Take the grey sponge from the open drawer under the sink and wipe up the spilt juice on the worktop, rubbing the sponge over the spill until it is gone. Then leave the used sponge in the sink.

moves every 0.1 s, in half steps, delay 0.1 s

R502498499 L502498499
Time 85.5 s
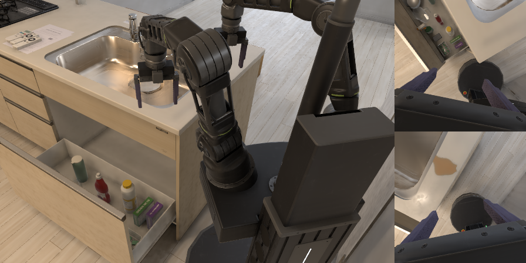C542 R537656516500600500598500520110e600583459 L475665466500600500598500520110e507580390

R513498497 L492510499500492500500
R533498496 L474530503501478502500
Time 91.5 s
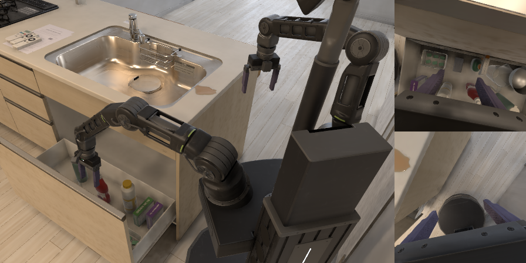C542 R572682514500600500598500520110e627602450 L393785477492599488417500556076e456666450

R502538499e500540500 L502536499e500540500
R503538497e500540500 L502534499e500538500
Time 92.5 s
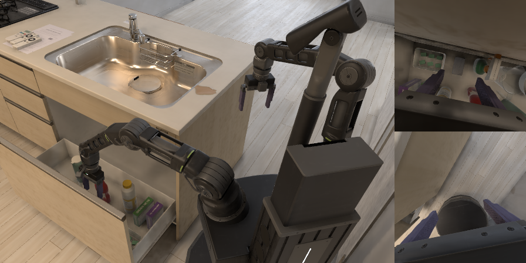C542 R572704514500600500598500520110e627625450 L393807477492599488417500556076e456689450

R503536497e499540498 L502534499e500538500
R502540499e498540501 L502540499e501542502
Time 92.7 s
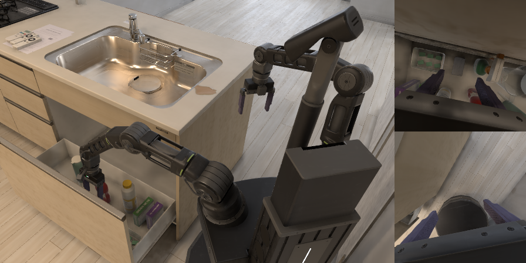C542 R573710514500600500598500520110e627629450 L393812477492599488417500556076e456693450

R503540500e498540501 L502540499e501542502
R503538500e500540500 L500536500e500540500
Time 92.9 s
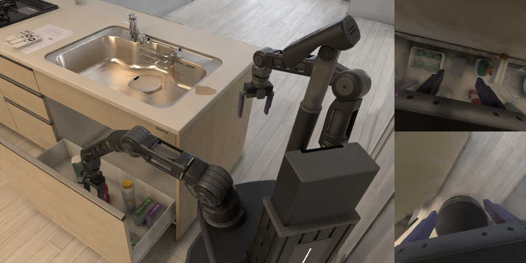C542 R573713514500600500598500520110e627634450 L393816477492599488417500556076e456698450

R502538499e500540500 L500536500e500540500
R502538499e500540500 L502536499e500540500
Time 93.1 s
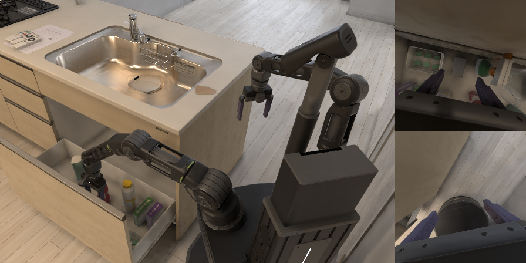C542 R573718514500600500598500520110e627638450 L393820477492599488417500556076e456702450

R502538499e500540500 L502538499e500540500
R502538499e500540500 L500538500e500542500
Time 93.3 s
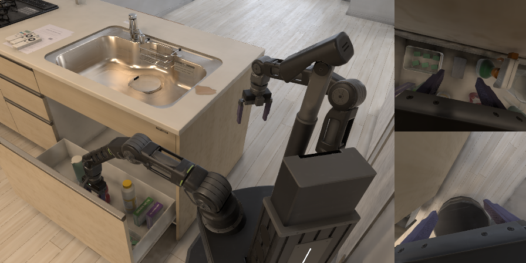C542 R573722514500600500598500520110e627642450 L393825477492599488417500556076e456706450

R502540499e499540498 L502538499e500542500
R502540499e499540498 L502536499e500540500
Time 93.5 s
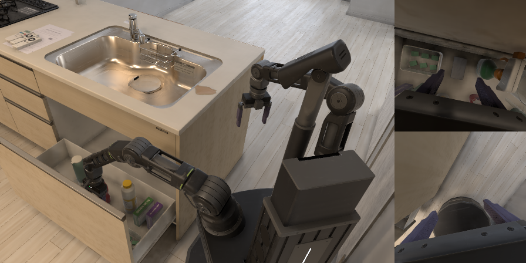C542 R573728514500600500598500520110e627647450 L393831477492599488417500556076e456711450

R502538499e500540500 L500536500e500540500
R502538499e500540500 L501538502e500542500
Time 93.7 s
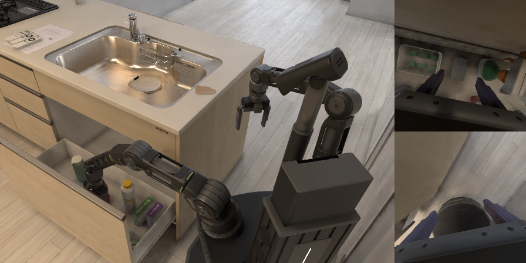C542 R573731514500600500598500521110e627651450 L393834477492599488417500556076e456715450

R502538499e500540500 L503538500e500540500
R502538499e500540500 L502536499e500540500
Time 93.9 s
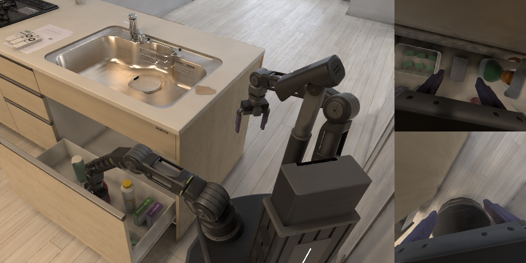C542 R572735514500600500598500520110e627656450 L393838477492599488417500556076e456720450

R502538499e500540500 L499536498e500540500
R502540499e500540500 L500538500e500542500
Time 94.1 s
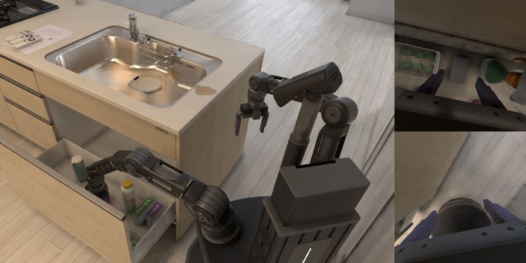C542 R572741514500600500598500520110e627660450 L393844477492599488417500556076e456724450

R502538499e500540500 L502536499e500540500
R502532499e499540498 L502532499e500536500
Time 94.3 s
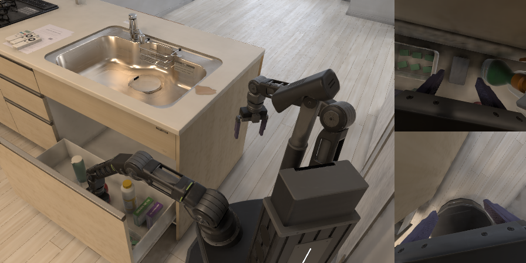C542 R573745514500600500598500520110e627665450 L393848477492599488417500556076e456728450

R502526499e499540498 L500524500e502530499
R502520499e500530500 L500518500e500524500
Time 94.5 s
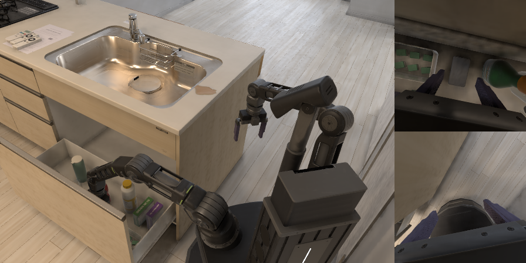C542 R572747514500600500598500520110e627669450 L393850477492599488417500556076e457732450

R502512499e500516500 L500510500
L500504500
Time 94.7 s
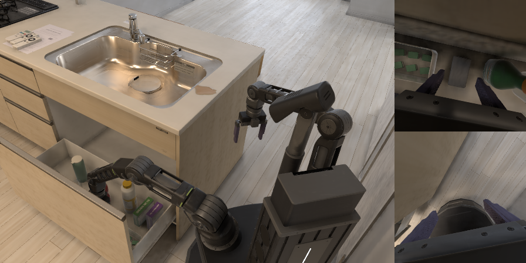C542 R573749514500600500598500520110e627671450 L393852477492599488417500556076e457733450

R502502499
hold
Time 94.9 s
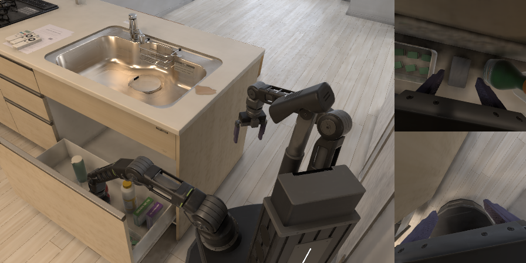C542 R572749514500600500598500520110e627671450 L393852477492599488417500556076e457733450

hold
L502528499
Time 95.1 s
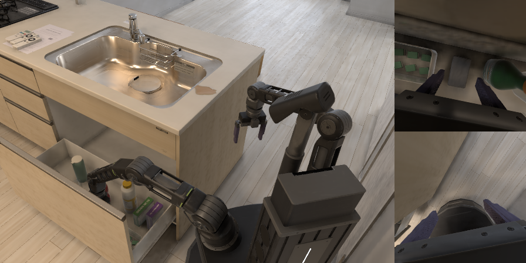C542 R573749514500600500598500520110e627671450 L393852477492599488417500556076e457734450

L502558499
L500576497500498500500
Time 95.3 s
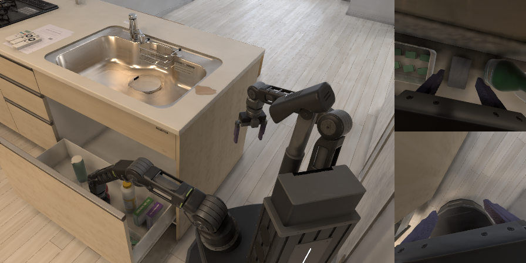C542 R573749514500600500598500520110e627671450 L393858477492599488417500556076e456739451

L499574498
L500562497
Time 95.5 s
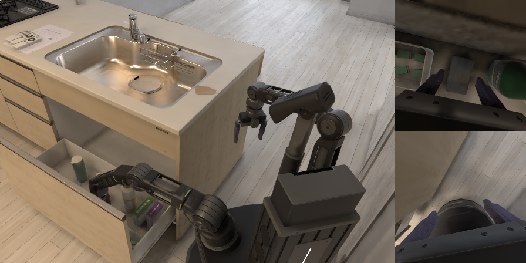C542 R572749514500600500598500520110e627671450 L393867477493599488417501555076e456748451

L502544499
L499522498
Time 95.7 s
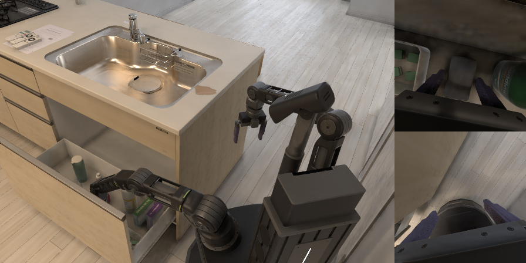C542 R573749514500600500598500520110e627671450 L393872476493599488417500555076e456753451

hold
hold
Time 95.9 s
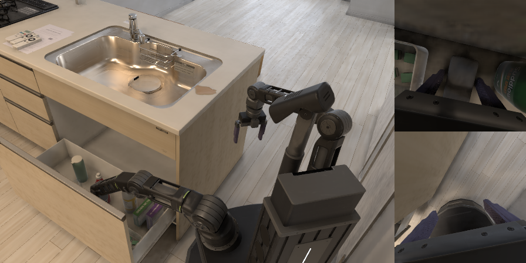C542 R573749514500600500598500520110e627671450 L393873476492599488417500555076e456754451

L503498500500500500460
L503498500500500500460
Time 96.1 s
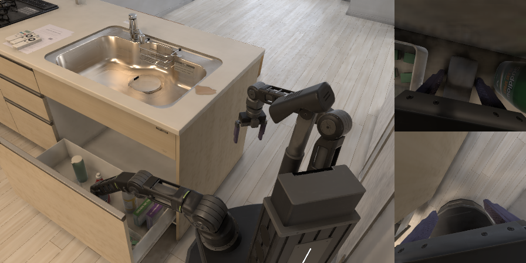C542 R573749514500600500598500520110e627671450 L393873476492599488417500555076e456754451

L500498500500500500460
hold
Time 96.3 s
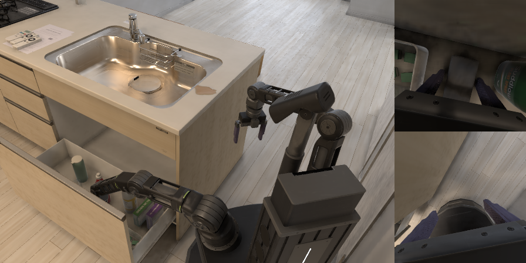C542 R573749514500600500598500520110e627671450 L393873477492599488417500555076e456754451

hold
L502498499501500502467
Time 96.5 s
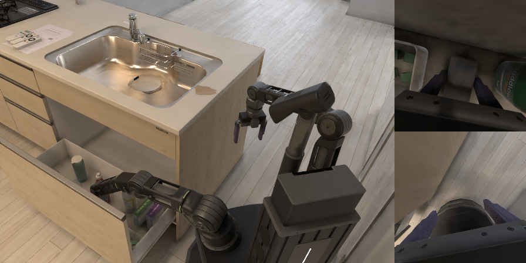C542 R573749514500600500598500520110e627671450 L393873477492599488416500555055e456755451

hold
hold
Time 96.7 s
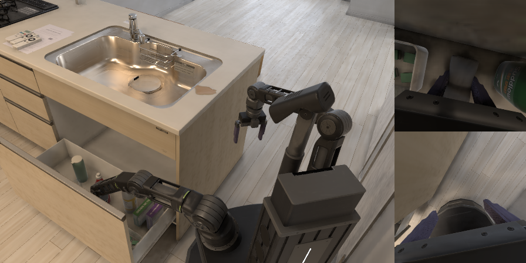C542 R573749514500600500598500520110e627671450 L393873476492599488417500555042e456754451

L500498500
L500498500500500500495
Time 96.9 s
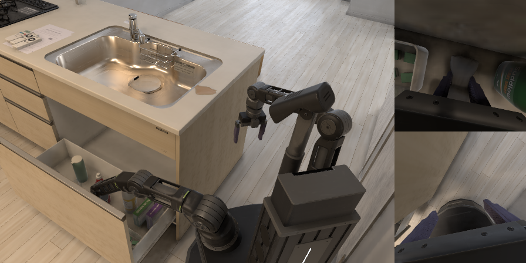C542 R573749514500600500598500520110e627671450 L393873476492599488417500555037e456754451

hold
hold
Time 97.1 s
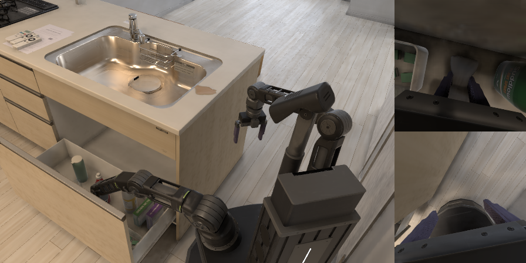C542 R573749514500600500598500520110e627671450 L393873476492599488417500555035e456754451

R502498499 L500496500
R502492499e500492500 L500492500e499496498
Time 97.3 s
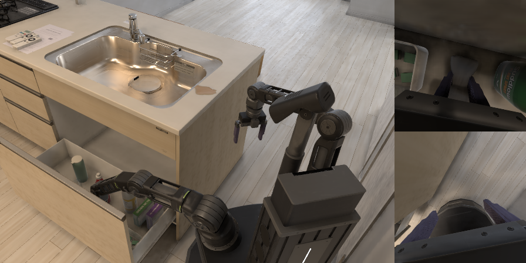C542 R573749514500600500598500520110e627671450 L393873476492599488416500555035e456754451

R502484499e500484500 L500484500500500500496e499488498
R503476500e500476500 L500474500500500500509e500478500
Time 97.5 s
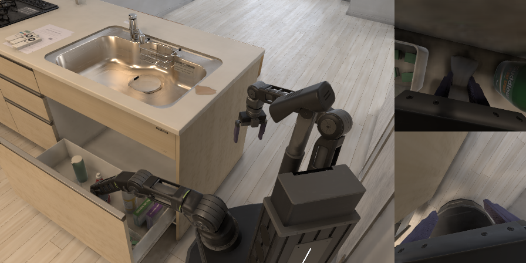C542 R572747514500600500598500520110e627669450 L393871476492599488417500555034e456752450

R502500499e498502501 L500500500e500502500
L500510500
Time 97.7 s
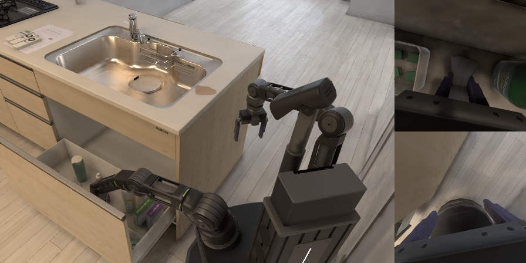C542 R573747514500600500598500520110e627669450 L392870477492599489417499555036e456752450

hold
hold
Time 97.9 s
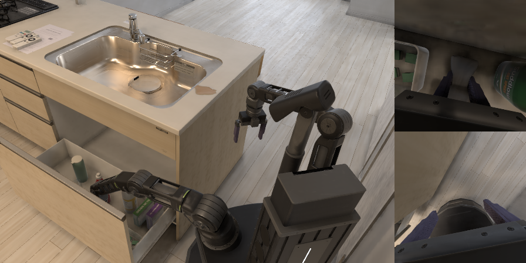C542 R572747514500600500598500520110e627670450 L393871477492599488417500555036e456752450

hold
L502498499500500500490
